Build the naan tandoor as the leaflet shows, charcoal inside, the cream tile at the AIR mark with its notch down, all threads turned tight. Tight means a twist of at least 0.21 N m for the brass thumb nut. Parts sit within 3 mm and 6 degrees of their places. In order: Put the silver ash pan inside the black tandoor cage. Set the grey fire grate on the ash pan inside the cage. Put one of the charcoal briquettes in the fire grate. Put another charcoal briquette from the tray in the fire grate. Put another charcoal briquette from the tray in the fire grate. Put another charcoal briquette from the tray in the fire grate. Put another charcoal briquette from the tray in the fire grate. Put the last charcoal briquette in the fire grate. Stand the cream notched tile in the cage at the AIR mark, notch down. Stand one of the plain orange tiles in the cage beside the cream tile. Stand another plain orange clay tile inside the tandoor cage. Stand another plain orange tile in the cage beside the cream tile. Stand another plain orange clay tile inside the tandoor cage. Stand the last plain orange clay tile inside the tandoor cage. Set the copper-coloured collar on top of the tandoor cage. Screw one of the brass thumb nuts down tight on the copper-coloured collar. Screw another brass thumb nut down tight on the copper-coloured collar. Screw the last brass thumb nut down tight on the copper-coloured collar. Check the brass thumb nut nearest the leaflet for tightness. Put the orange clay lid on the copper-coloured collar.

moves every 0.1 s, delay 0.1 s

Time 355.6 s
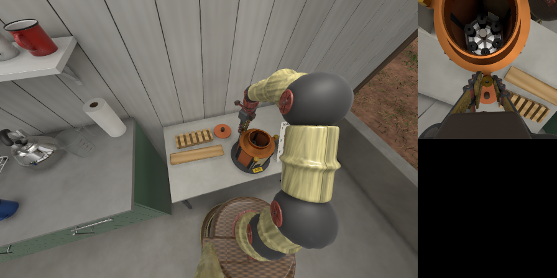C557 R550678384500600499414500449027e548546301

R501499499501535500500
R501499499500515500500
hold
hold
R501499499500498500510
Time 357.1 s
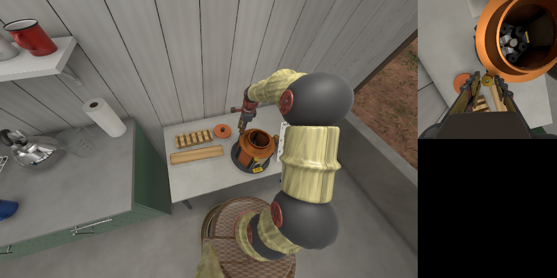C557 R550678385501600500514500401036e547546300

R501499499499444501500
R501498499500443501500
R501498499500443500500
R501498499500443500500
R500498499500444500500
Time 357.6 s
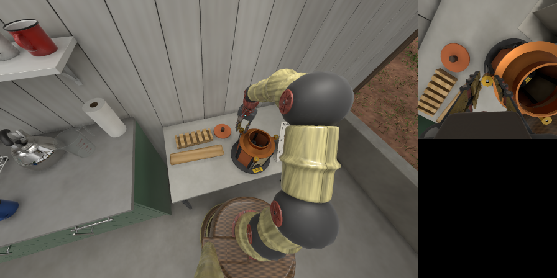C557 R550678384501600500590499457036e547546300

R501498499500444500500
R501499499500444500500
R501499498500443500500
R501499498499443500500
R501498499499444500500
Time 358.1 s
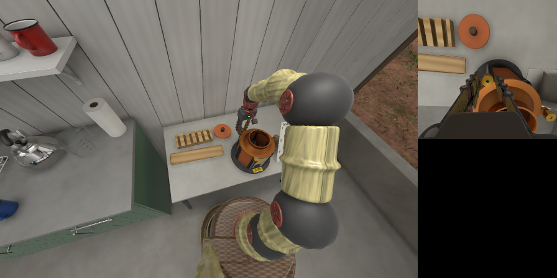C557 R550678384501600500586500551036e548546300

R501498499500444500500
R501498499500443501500
R501498498500443500500
R501499499500444500500
R501499499500444500500
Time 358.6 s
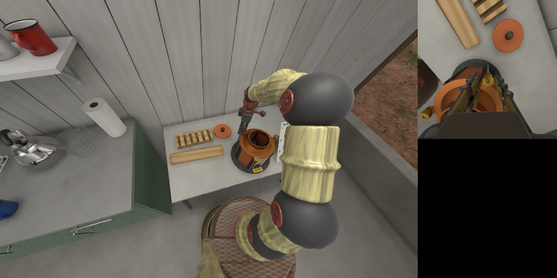C557 R550678384501600500505500600036e548546300

R501499499500443500500
R501498499500443500500
R501498499500444500500
R501498499500448500482
R501499499500467500500
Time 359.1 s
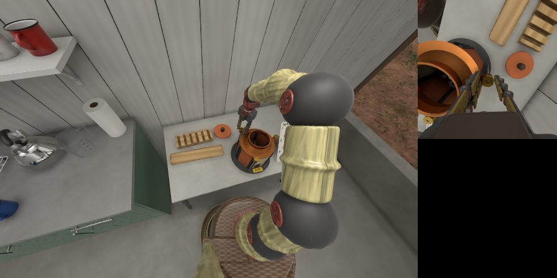C557 R550678384501600500421500561036e548546300

R501499499500492500500
R501499499500521500500
R500498499500542500500
R501498498500553500500
R502498498500555500500
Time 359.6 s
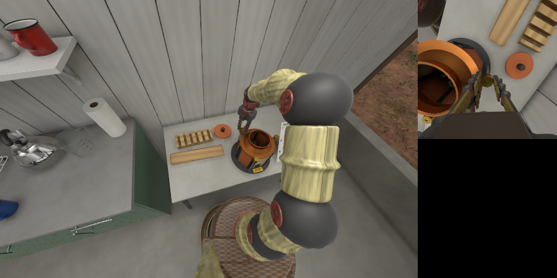C557 R550679384501600500447501585027e548546300

R502498497500555500500
R502498497500556500500
R502498497500556500500
R502498497501556500500
R501498497501555500500
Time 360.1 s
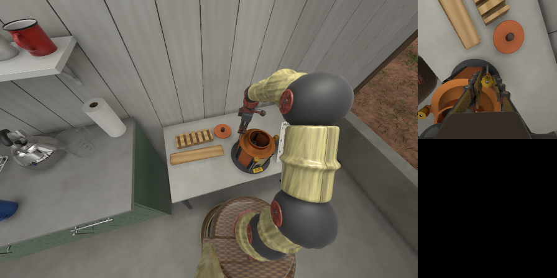C557 R550679384500600500539500592027e548546300

R501498497500555500500
R501498497500556500500
R501498497500556500500
R500498497500556500500
R500498497500555500500
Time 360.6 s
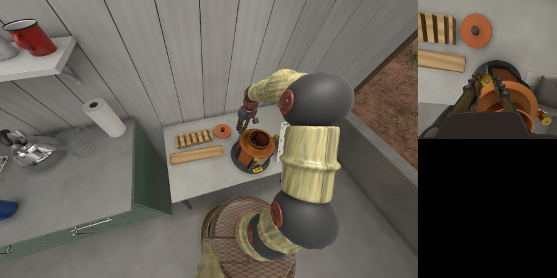C557 R550679384500600500598500522027e548546300

R500499497500555500500
R500499497500555500500
R500499497500556500500
R500499498500554500500
R500499498500541501500
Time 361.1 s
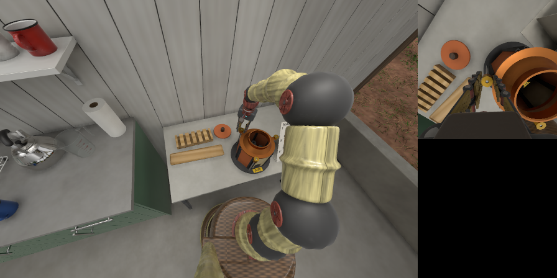C557 R550679384501600500575499434027e547546300

R500499498500527501500
R500499498500520500500
R500499498500518500500
R500499498500518500500
R500499498500517500500
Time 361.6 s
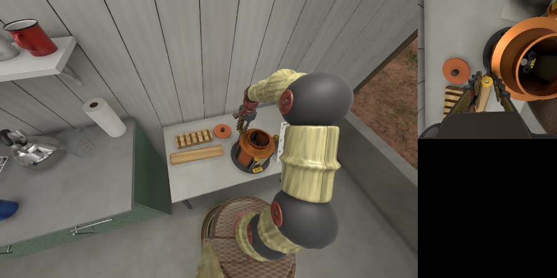C557 R550679384501600500544499410027e548546300

R500499498500517500500
R500499498500517500500
R500499498500518500500
R500499498500518500500
R500499498500518500500
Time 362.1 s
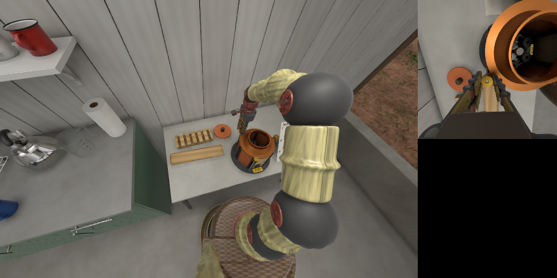C557 R550679384501600500516499401027e547546300

R500499499500517500500
R500499499500517500500
R500499499501517500500
R500499499501517500500
R500499499501517500500
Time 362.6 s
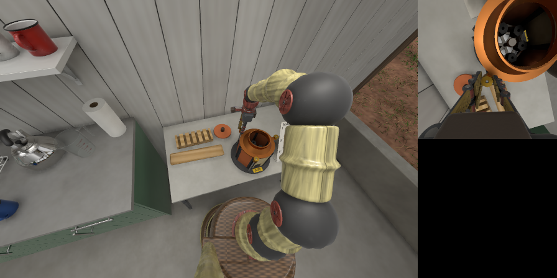C557 R550679384501600500486500401027e547546301

R500499499500518501500
R500499499500518501500
R500499499500517500500
R500499499500517500500
R500499499500517500500
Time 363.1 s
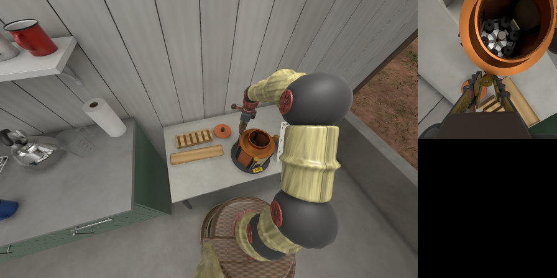C557 R550679385501600500458500409027e548547301

R501499499500517500500
R501498498500511500500
hold
hold
R502498498500507500500
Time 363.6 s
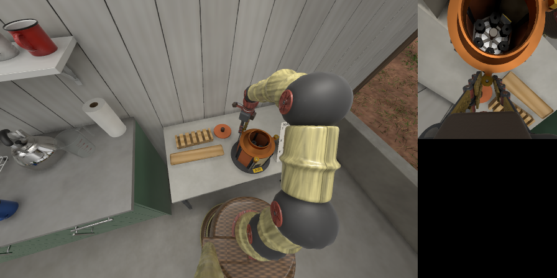C557 R550679384500600500444500417027e548546300

R502498498500513500500
R502498498500516500500
R502498497500516500500
R502498497500516500500
R502498497500516500500
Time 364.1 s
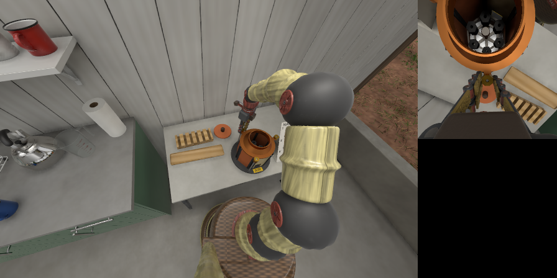C557 R550679384500600500426500433027e548546300

R502499497499516500500
R502499497499516500500
R502499496499512500500
R501499499500497500500
hold
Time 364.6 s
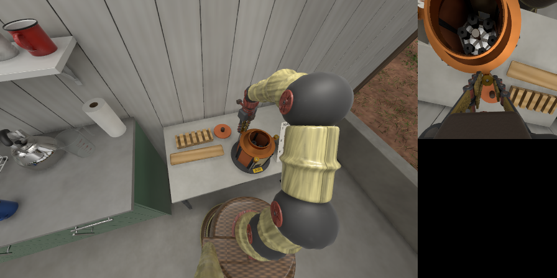C557 R550679385500600500416500446027e548546300

hold
hold
hold
R501498499500505500500
R501498499500510500500
R501498499500509500500
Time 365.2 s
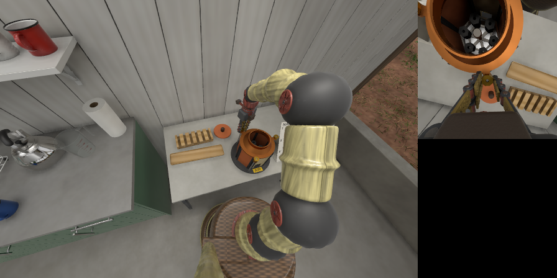C557 R550679385500600500415500447027e548547301

hold
hold
R501498498500502500511
hold
hold
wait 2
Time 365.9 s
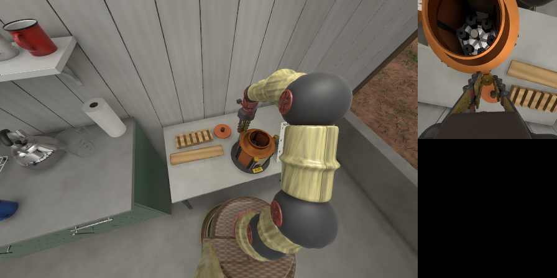C557 R550679385500600500413500451031e548547300

hold
R501499500
hold
hold
hold
hold
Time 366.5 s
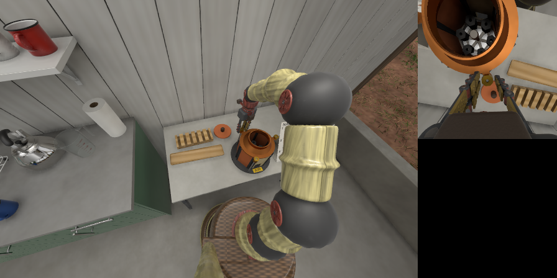C557 R550679385501600500413500451038e548547301

hold
R500499499
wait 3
R501488499
R502476499501499501503
R509462497501494501500
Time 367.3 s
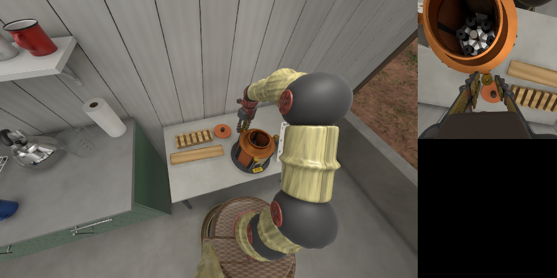C557 R550675385500600500413500451038e548545298

R517458493500489500500
R528463492500485500500
R535473490499482500503
R538481489499481500500
R538484489499480500500
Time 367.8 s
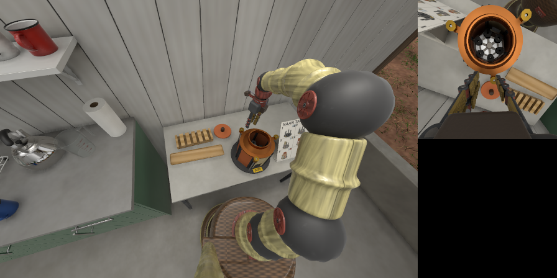C557 R563659382500600500429500430041e552540290

R537486489500480500500
R537487489500481500500
R537489489500481499500
R537490489500481499500
R538490489500480499500
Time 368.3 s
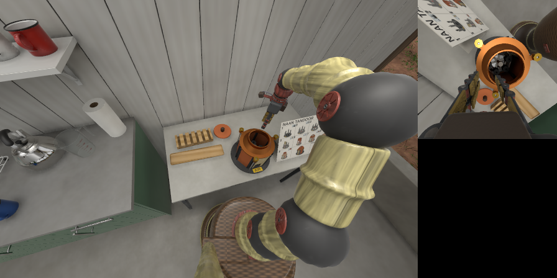C557 R581654377499600501456500410041e557538286

R539492488499481500500
R542497487499481499500
R542505488500481499500
R530522491500485499500
R516536494500491500500
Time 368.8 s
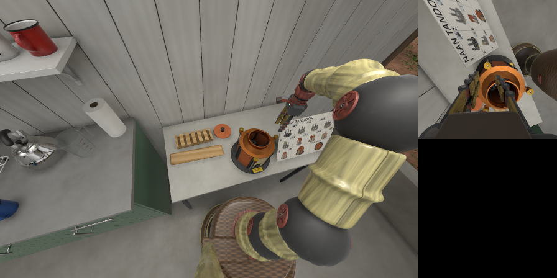C557 R601655372499600500486500401041e563539286

R504539497
R500528499500499499500
R498514499
hold
hold
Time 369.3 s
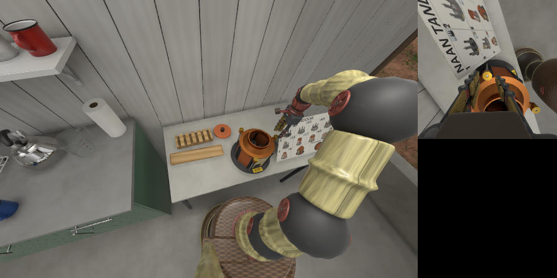C557 R602668371500600500490500401041e566543290

hold
hold
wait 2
R498498499
hold
hold
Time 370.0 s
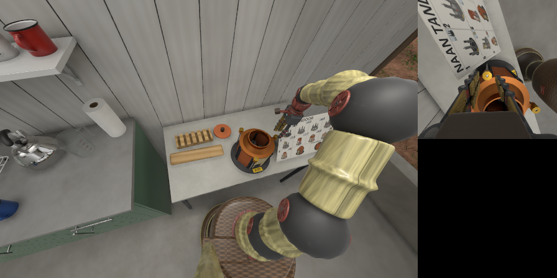C557 R602668371500600500490500401041e565542290

hold
R499508499500503500500
R499518499500506500500
R499524499500506500500
R500521499
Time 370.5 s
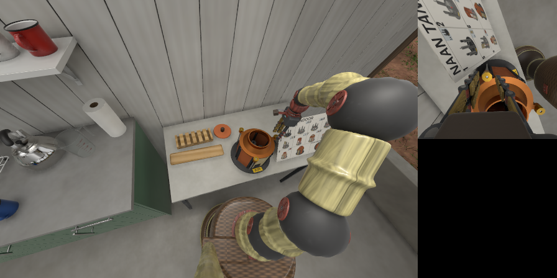C557 R601674371500600499484499401041e567545293

R499512499
R499503498
hold
R500498498501500500477
hold
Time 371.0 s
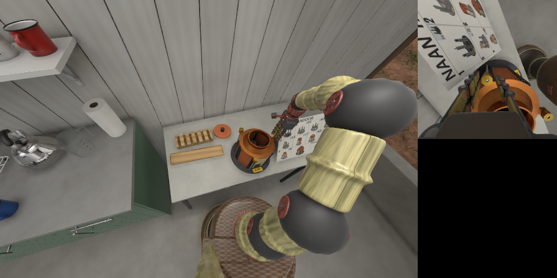C557 R601678371500600500483500401041e567546294

hold
hold
hold
R499498499
hold
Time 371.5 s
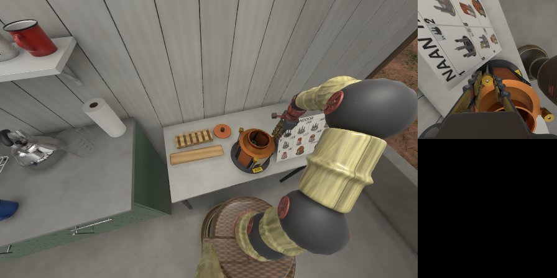C557 R602678371500600501483500401027e567546294

hold
hold
hold
R499498499499506500500
R499498499499512500500
R499499499500517500500
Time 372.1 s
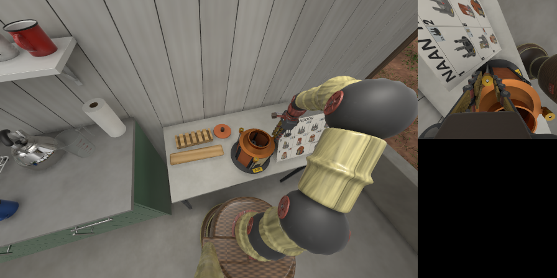C557 R602678371500600500477500403027e567546294

R499498499500498500500
hold
hold
hold
hold
R499498499500504500500
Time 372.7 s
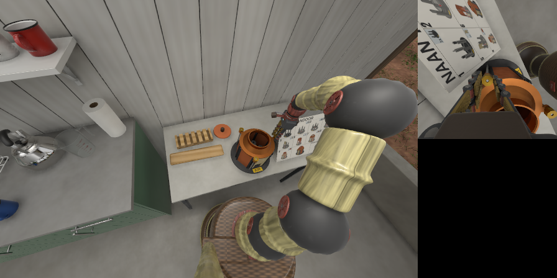C557 R601678371500600500477500403027e567546294

R499498499500509500500
R499498499500508500500
R499498499500505500500
hold
hold
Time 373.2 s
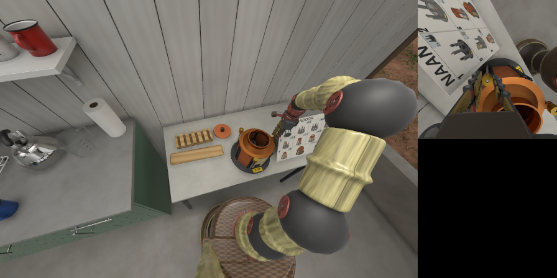C557 R602678371500600500471500404027e567546294

R499498499500502500511
hold
hold
hold
hold
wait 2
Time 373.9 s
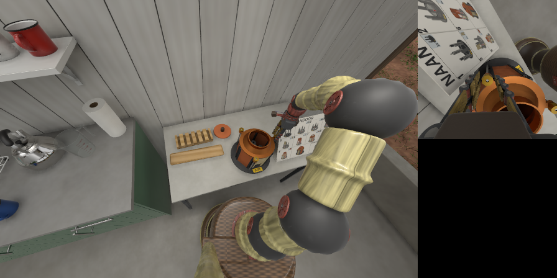C557 R602678371500600500469500405038e567546294

hold
R499487499
R499473499
R500457499
R498449499500500500510
R492447503
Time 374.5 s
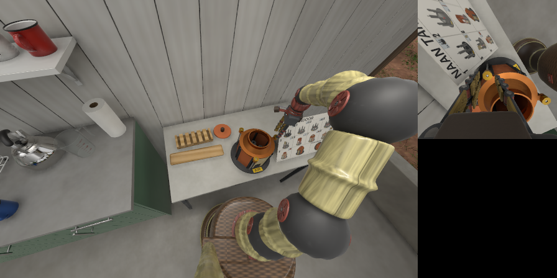C557 R601664371500600500469500405038e564541288

R483454509
R468475517
R456495524500501500500
R450511527
R451516527
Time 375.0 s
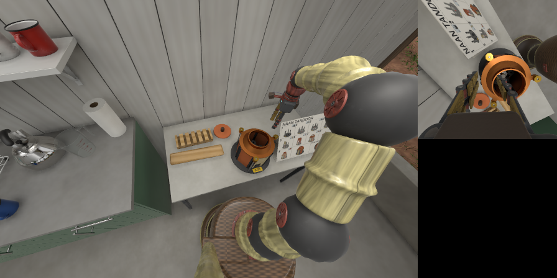C557 R586654380500600500468500405048e558539289

R452520525500501501500
R453521525
R454522525501501501500
R454522525501501500500
R454523525
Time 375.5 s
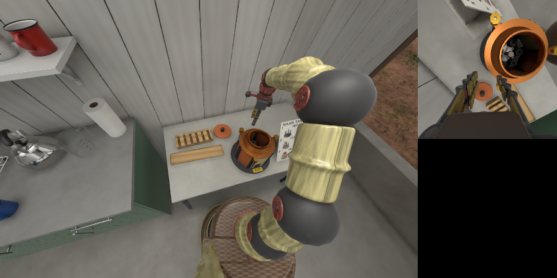C557 R562664393500600499467500406048e552545301

R454524525501501501500
R455526525501501501500
R457527524501501501500
R458531523501501501500
R461534522501501501500
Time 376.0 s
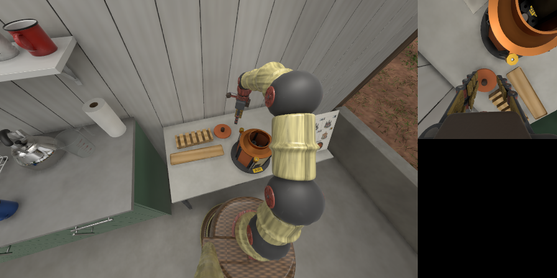C557 R540678406500600500465500406048e544555315

R464538520
R469542517501501500500
R475546513
R483547509501501501500
R492540505
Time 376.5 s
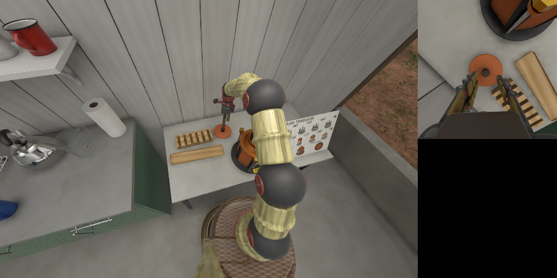C557 R526700414501600499464500407048e536570328

R498529502
R500515499
R501505498
hold
hold
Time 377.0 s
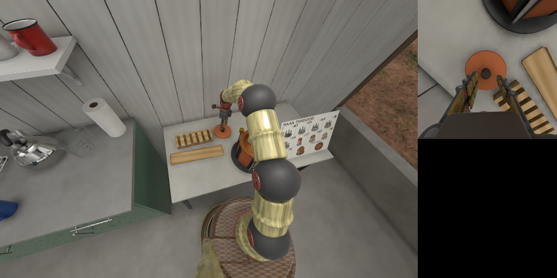C557 R525708415500600500463500407048e536575331

hold
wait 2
R502498499
hold
R502498499
hold
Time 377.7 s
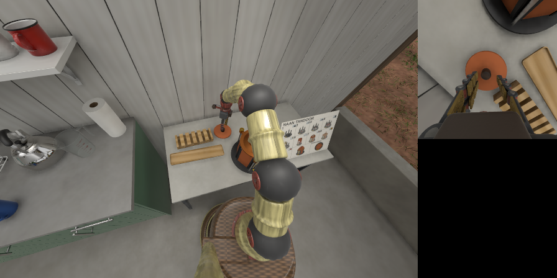C557 R525708415500600500463500407048e536575331

hold
R502505500500501500500
R502512502
R502519501
R501520501
R501519499
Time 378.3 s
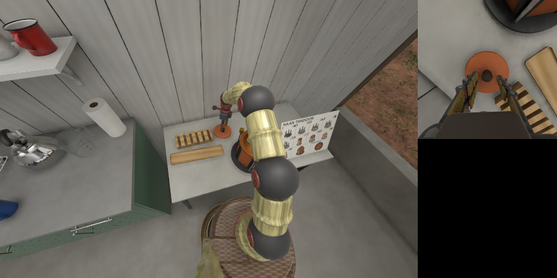C557 R525714415500600500463500407048e536579334

R501514499
R501506499
hold
hold
R501498499500501500470
